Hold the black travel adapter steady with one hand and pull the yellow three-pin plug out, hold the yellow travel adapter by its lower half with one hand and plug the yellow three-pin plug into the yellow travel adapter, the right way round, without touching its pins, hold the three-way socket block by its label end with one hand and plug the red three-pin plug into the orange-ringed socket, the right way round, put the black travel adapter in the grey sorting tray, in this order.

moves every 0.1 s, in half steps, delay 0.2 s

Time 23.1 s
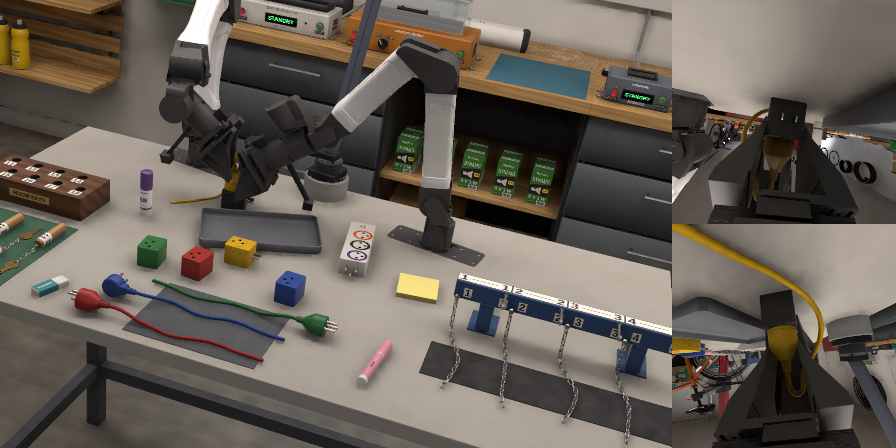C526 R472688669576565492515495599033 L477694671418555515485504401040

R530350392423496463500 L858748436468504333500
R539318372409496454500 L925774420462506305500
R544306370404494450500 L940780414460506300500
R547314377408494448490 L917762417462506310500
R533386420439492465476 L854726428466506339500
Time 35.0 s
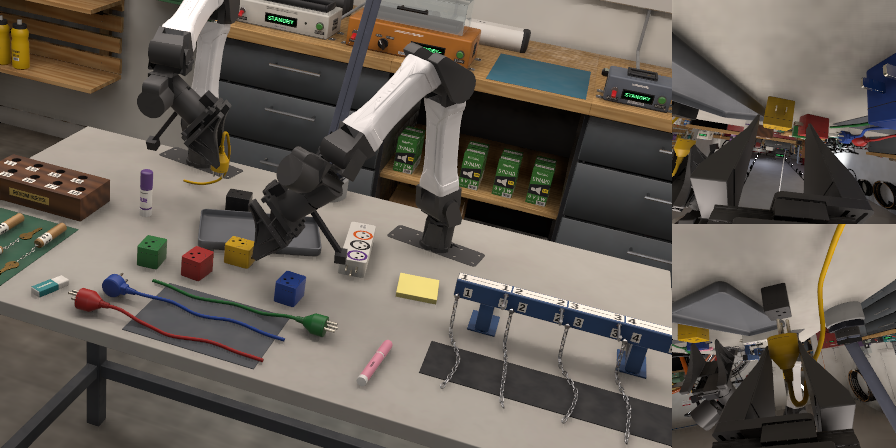C526 R466678666578563498512489599035 L493693607427565522471500404059

L476544504
L483536501
hold
hold
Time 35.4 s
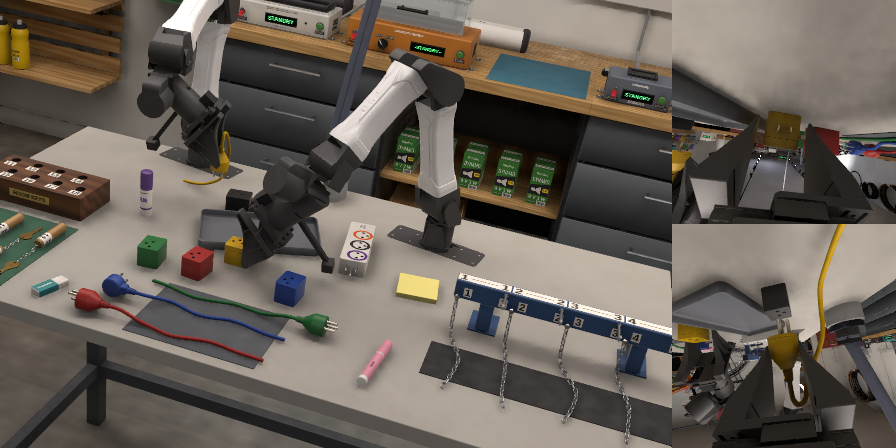C526 R466678666578563498512489599035 L488699609427565524469500405059

L495520504501496497460
L498520505501496497460
L498520505500498496460
L500520504500498496490
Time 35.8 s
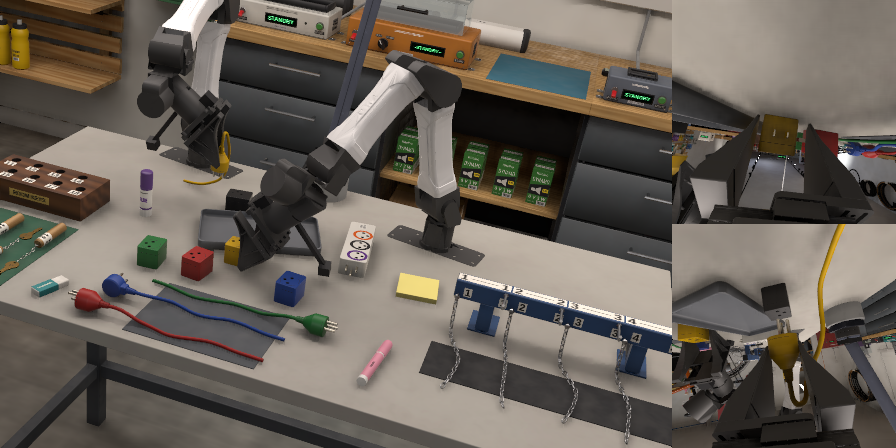C526 R466678666578563498512489599035 L487700609427564523470499405052

L502520504500498496490
L502520504500498496490
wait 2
R496478491498500505500
R498460481497504508500
R497430453498512510500
R494406420498518512500
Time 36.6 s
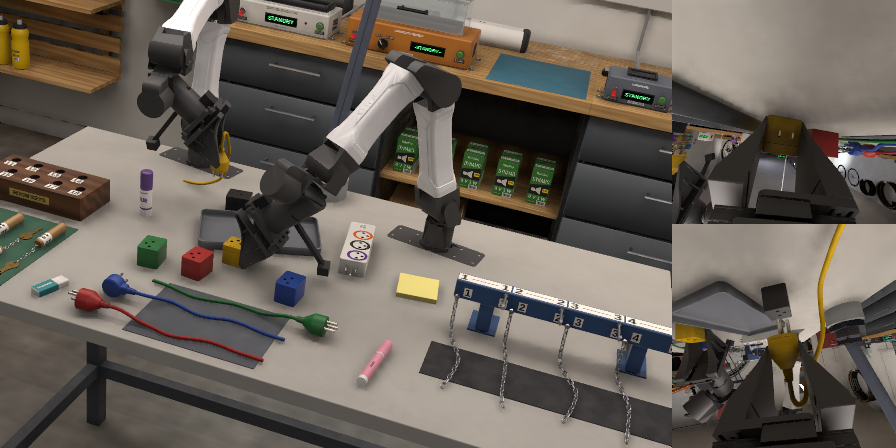C526 R466678666578563498512489599035 L487700609426564522470499404040

R492396379500522511500
R491404347501526508500
R498444322504528505500
R510488315506528504500
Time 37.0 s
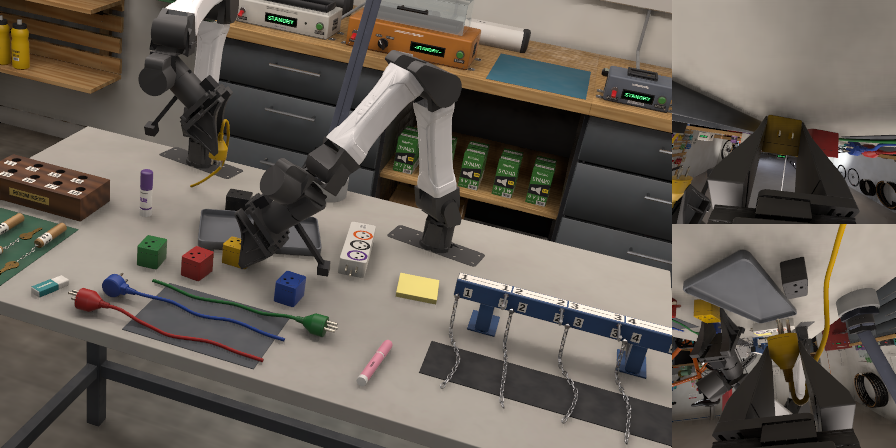C526 R465667656575566490516496599035 L487700609426564522470499404040

R520550324508526503500
R526602337510524502500
R527632364509522501500
R527638390505518502500
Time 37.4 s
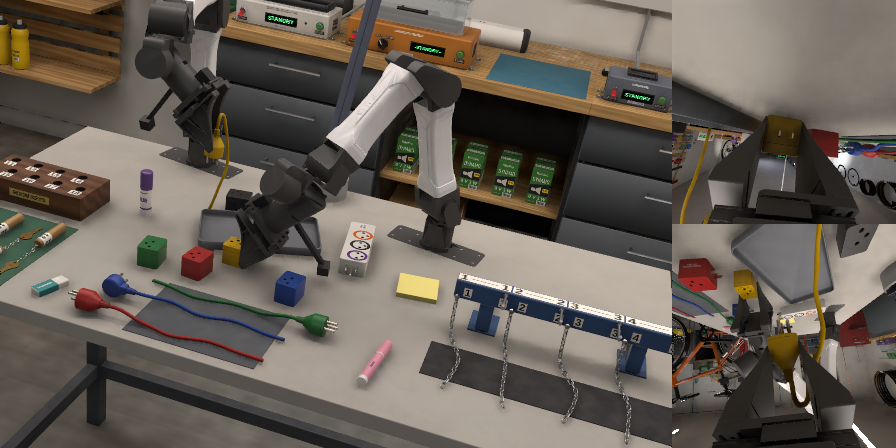C526 R466660631573566484526496597035 L487700609426564522470499404040

R537616414
R549592437
R551566452
R543544462
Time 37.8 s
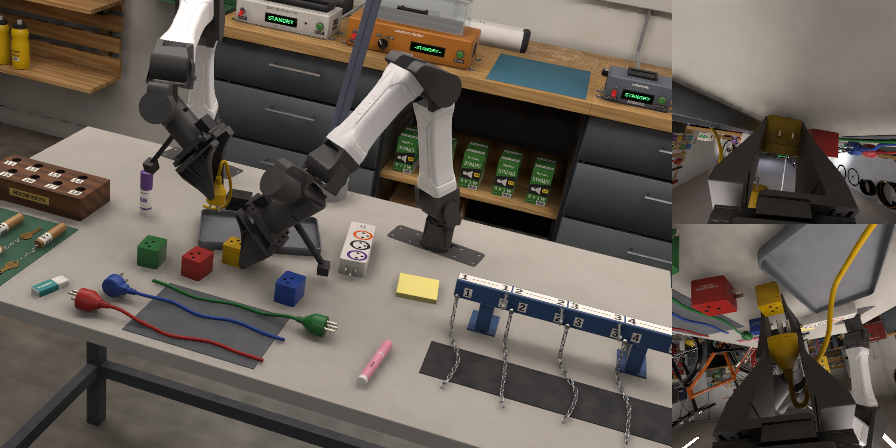C526 R470677616572567482532490594035 L487700609426564522470499404040

hold
R509524481499506503500
hold
hold
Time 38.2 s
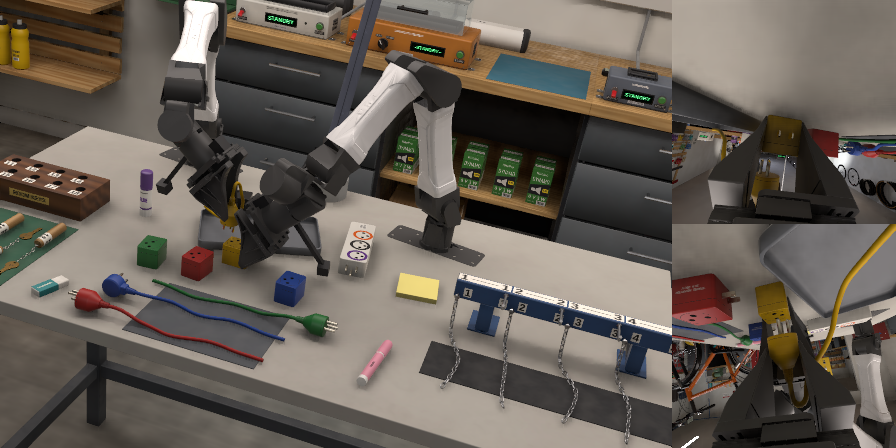C526 R477683611572567480533492594035 L487700609426564522470499404040

hold
R504526498
R508528499505504502500
R512536497505506502500
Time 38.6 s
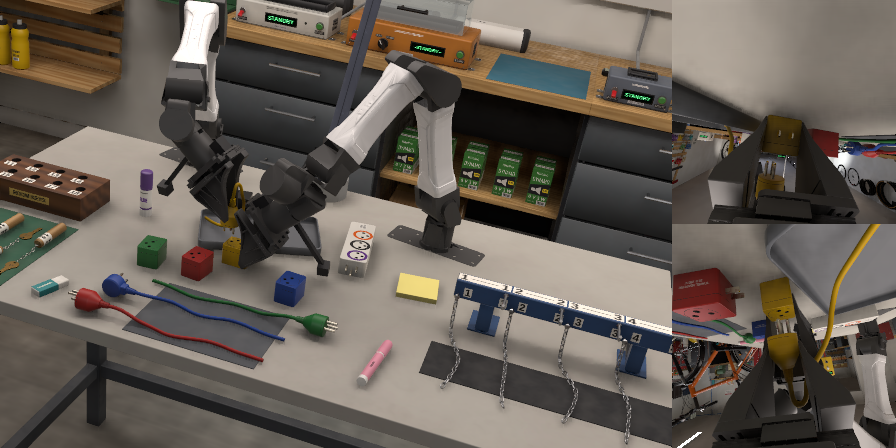C526 R477683610571567478534494594035 L487700609426564522470499404040

R517542495
R515542496505506502500
hold
R507530495
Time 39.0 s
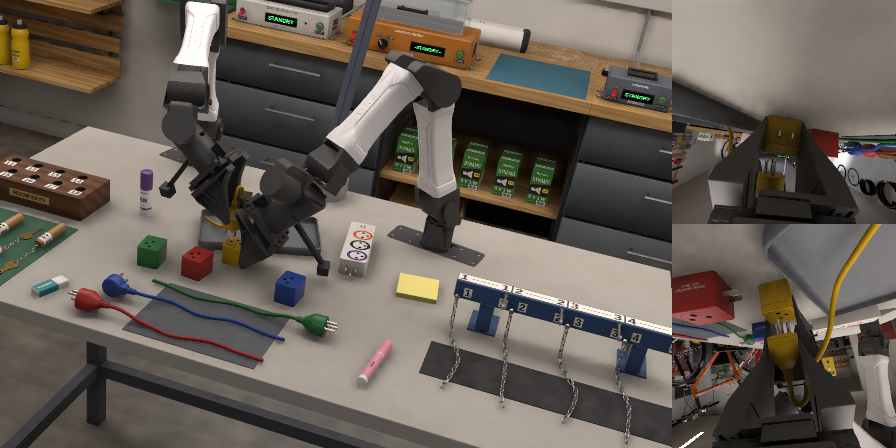C526 R478685610571567478535493593035 L487700609426564522470499404040

hold
hold
hold
R501538508507500506500
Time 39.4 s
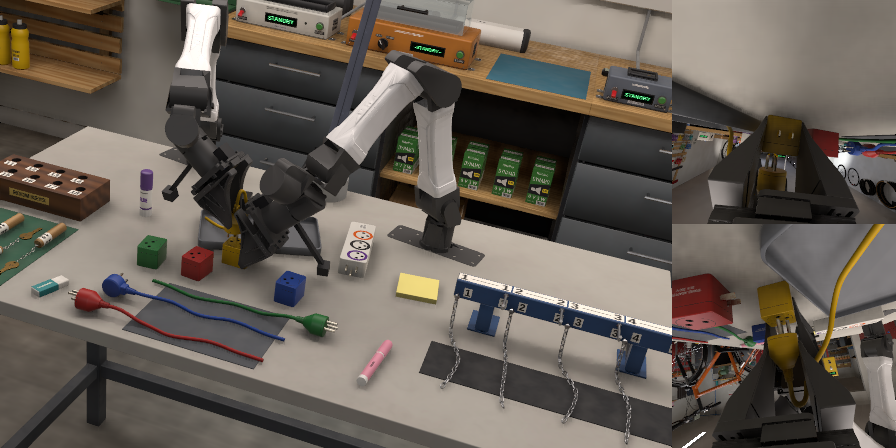C526 R479686609571567477537493593035 L487700609426564522470499404040

R499550513509496507500
R501558517511496506500
R503558518511494504500
R502558521512494503500
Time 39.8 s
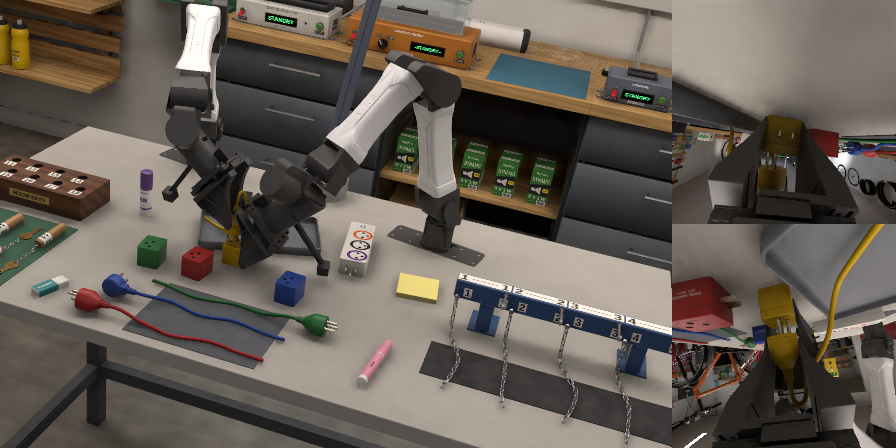C526 R479687609570568478537493593035 L487700609426564522470499404040

hold
hold
R501558522
hold
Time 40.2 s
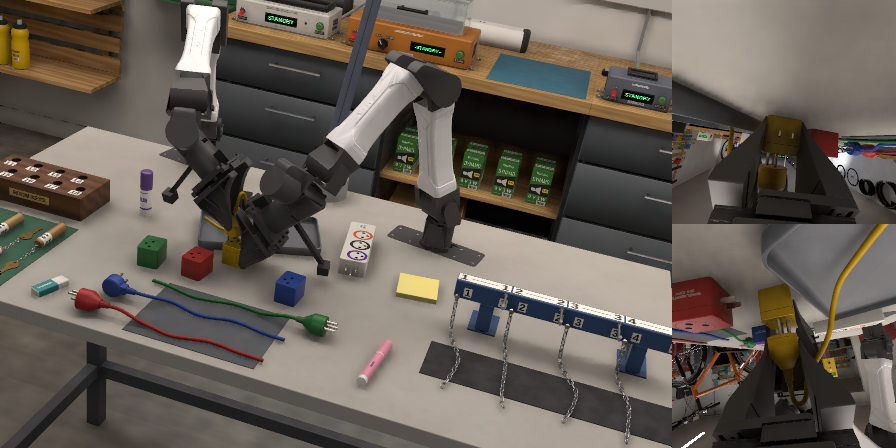C526 R479687609570567478536494593035 L487700609426564522471499404040

hold
R501552522515498504500
R502546519
R502542521517500504500
R503542523519500505500
R504542524521502504500
R503544527524504505500
R503540527519504505500
R501538528517504504500
R497540528518502506500
R491542524518500506500
R494542516
R498542510514502507500
R497540514
R495538519511500506500
R493538520
R493536520
hold
hold
R494538518512500508500
R494538518513500510500
R494542518515500511500
R494544518
R496546515515502511500
R496546515515504509500
R492542527517502508500
R486540539518500507500
R486540532
R486542523
R492540523517502508500
R498538525515504509500
R493538529517504510500
R486536534519502509500
hold
hold
R487538530
R491540524517502510500
R492542523520502511500
R494544522520504511500
R495542524517504510500
R496540526515506511500
R491540525517504508500
R487542521518502507500
R492542512517502508500
R495542504513504510500
R497542512
R494540522514504512500
R491542524515502511500
R488544523517500510500
hold
R486546523
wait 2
R494540522514504507500
R500534520513506505500
R507534521512506502500
R511536519509508501500
R511536521
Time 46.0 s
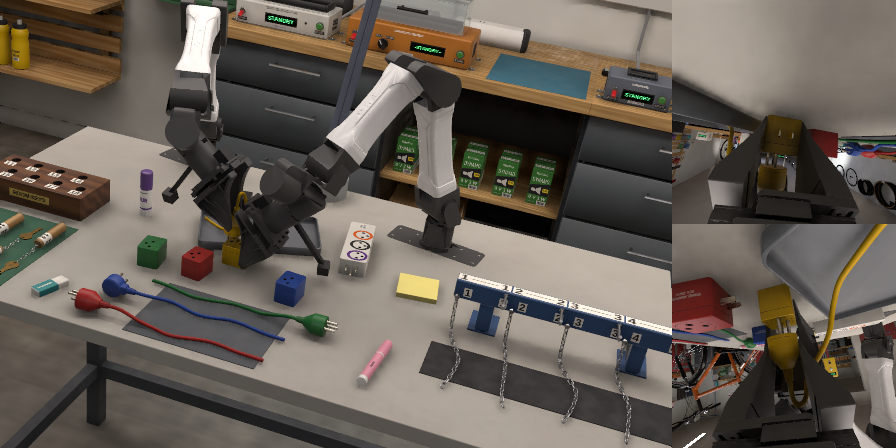C526 R479688609570567477537493593035 L487700609426564522471500404040

hold
R511536521
hold
hold
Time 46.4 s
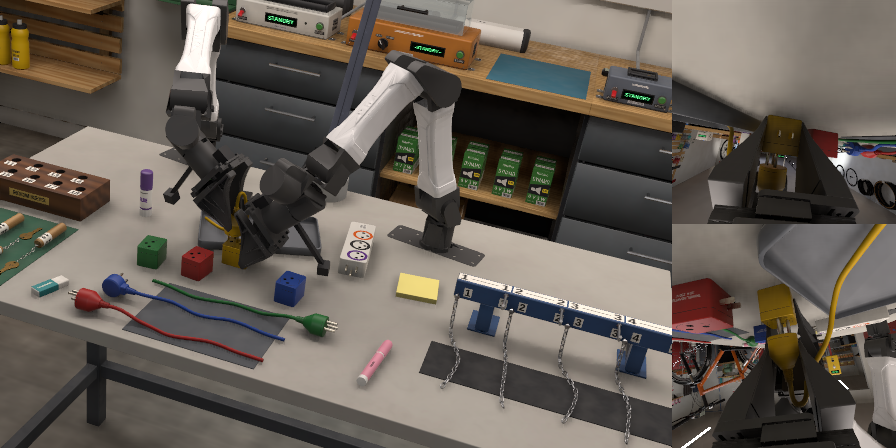C526 R479688609570566474539494592035 L487700609426564522471500404040

R508540518
R506544515511498506500
R508542508509496505500
R512538503506494504500
R512540503
hold
R512542503
hold
hold
R508542503505494507500
R505542502505496507500
R507540501504494505500
R512540502
hold
hold
hold
R507540501
R505542502505496507500
R507540501
R512540502504494505500
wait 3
R514524503504492500500
R515508504504492498500
R519502503501490497500
R520498502500488496500
R520496502
hold
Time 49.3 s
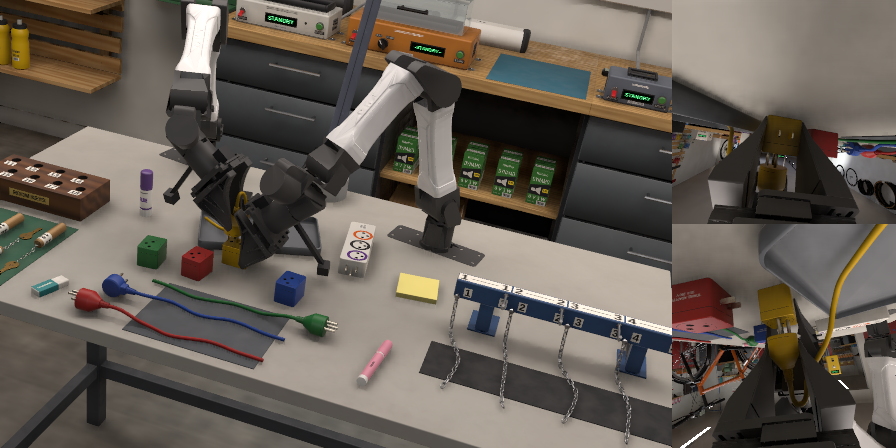C526 R479688609571566475539494592035 L487700609426564522471500404040

hold
R523496499499490494500
R529496496498490494500
R532494493497490493500
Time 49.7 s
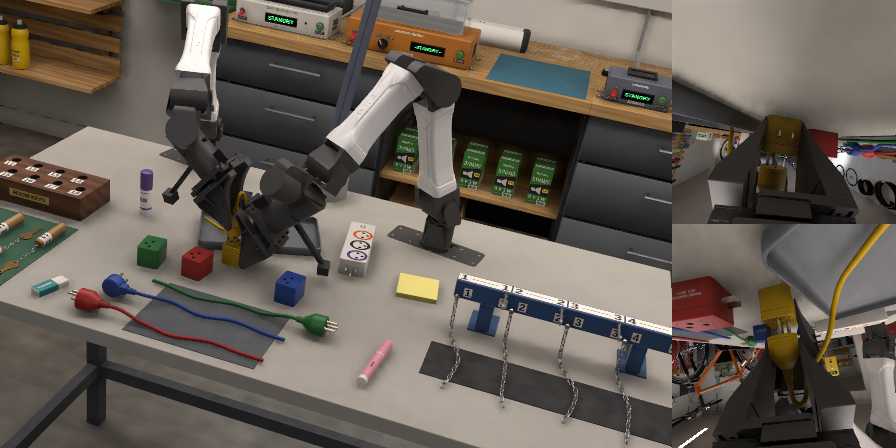C526 R479687609571566476537495593035 L487700609426564522471500404040

R534492492497488493500
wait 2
R527492497498492494500 L503520503500500496510
R523492503500494496500 L504516500501498497506
R519490503 L504506500503498501500
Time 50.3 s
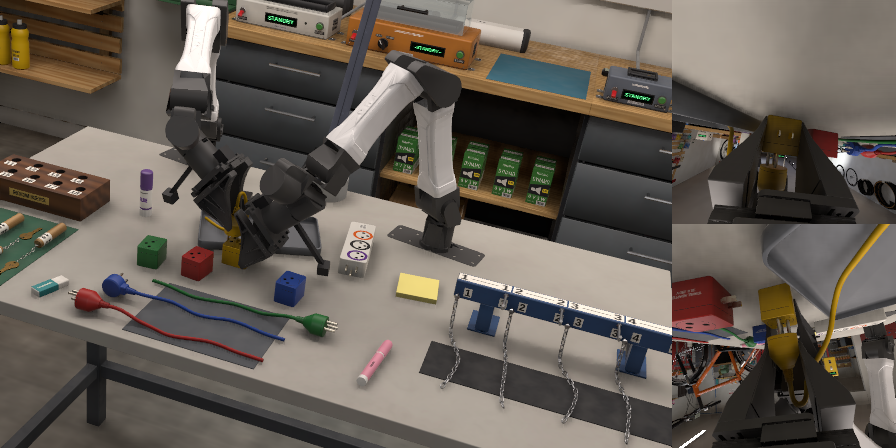C526 R479687609571567477536494593035 L487700609426564522471500404040

R516490502 L503494501505498507500
R514490503 L503488501506498513500
L503484503507500517460
R513490501 L502484504505500517460
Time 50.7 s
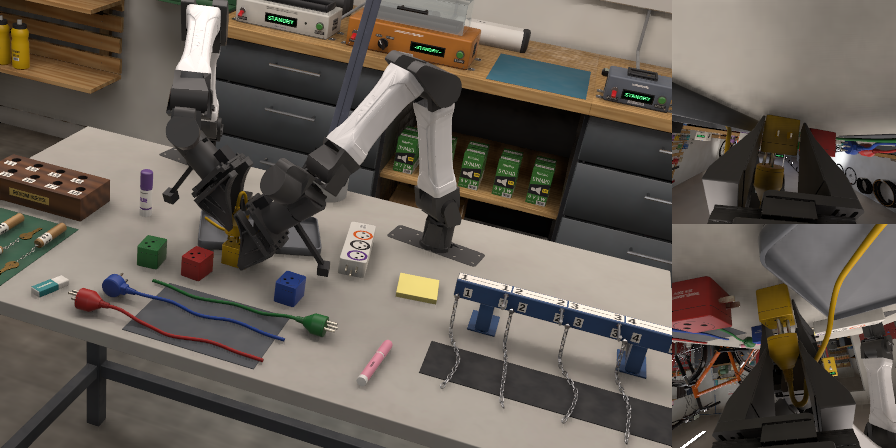C526 R479687609571567477536494593035 L487699608426564521472499404046

R511492500499496498500 L502484504504500514490
R511492500 L501486502504500509490
L501486502503500507490
R509494501
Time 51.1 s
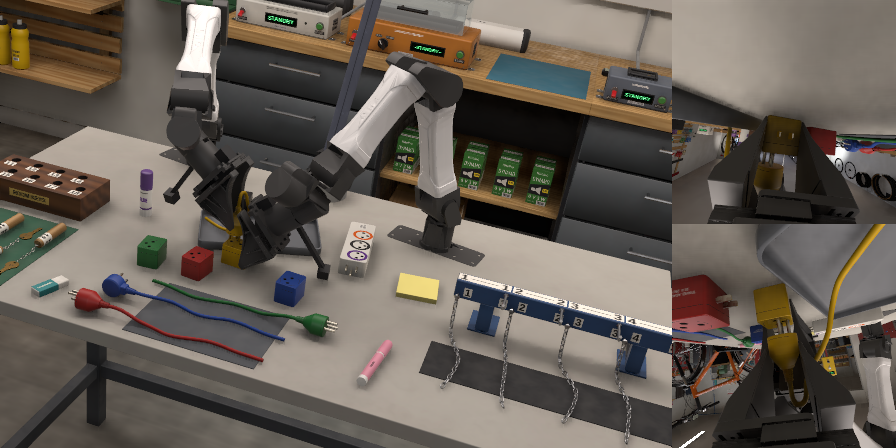C526 R480687609571566477535494593035 L487699608423560522472499404040

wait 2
R508496499496500500500
R508496494494504501500
R509496490492506501500
R510496487
hold
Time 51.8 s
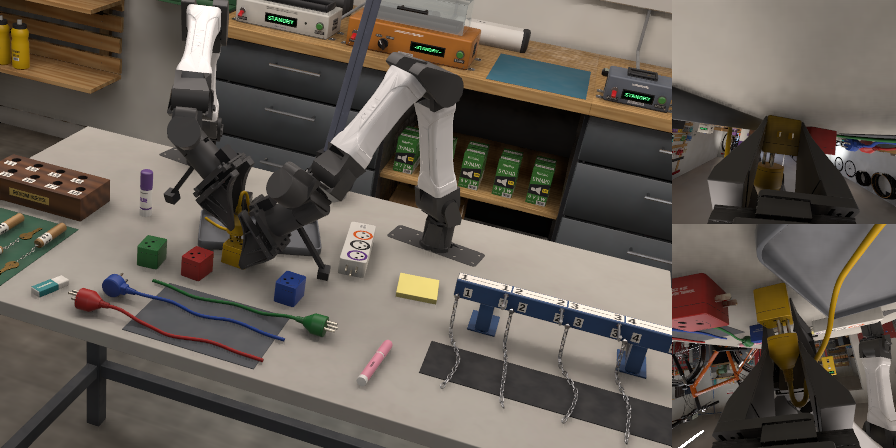C526 R480687609572566477536494593035 L487699608422559522472499404040

R506496493494506502500
hold
hold
R498520505504504505500
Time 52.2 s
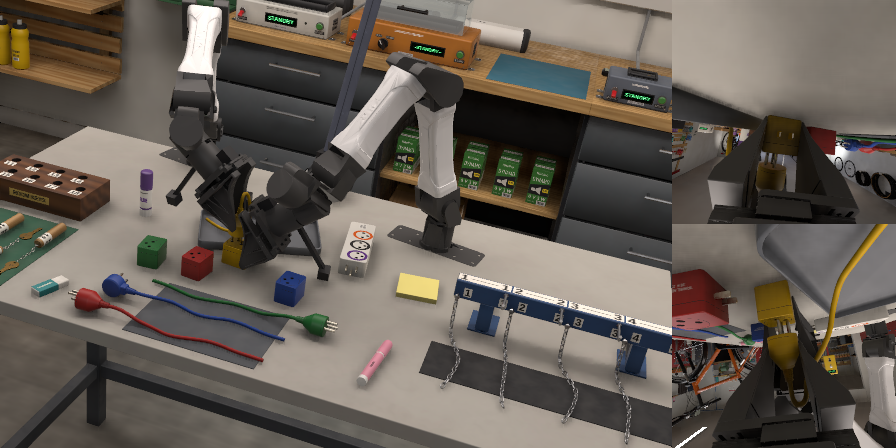C526 R481687608571565475537495593035 L487699608422559522472499404040

R491542515512506508500
R488558518517506508500
R485570522521506508500
R486574523
R487574525524506509500
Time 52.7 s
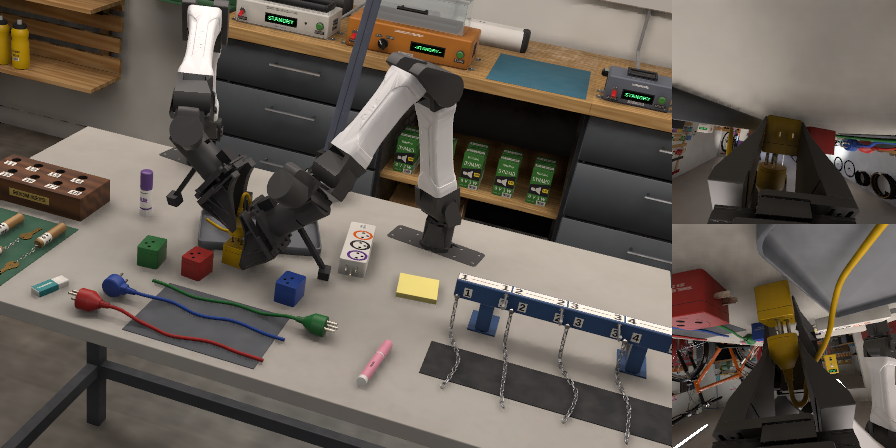C526 R481688608571565474538495592035 L487699607422559522472499404040

hold
R488572527
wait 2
R486568532523504508500
R485566535525502507500
R484562533524500505500
R487558530
R490556528
R493550529525502507500
R494538527518504507500
